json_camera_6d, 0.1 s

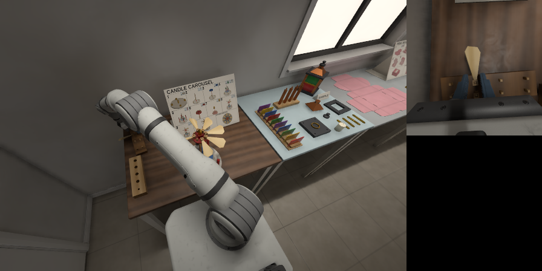R -384 -35 899, 31 47 83, 46 69 -56, 24. Base. Camera 728, 0 -63 -78
{"arm": {"position": [-0.384, -0.035, 0.899], "rotation": [0.836, -0.549, 0.001, 0.456, 0.692, -0.559], "gripper": 0.024}, "base": [0.000, 0.000, 0.000]}

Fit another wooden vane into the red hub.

{"arm": {"position": [-0.384, -0.029, 0.905], "rotation": [0.836, -0.548, 0.001, 0.456, 0.694, -0.558], "gripper": 0.024}, "base": [0.000, 0.000, 0.000]}
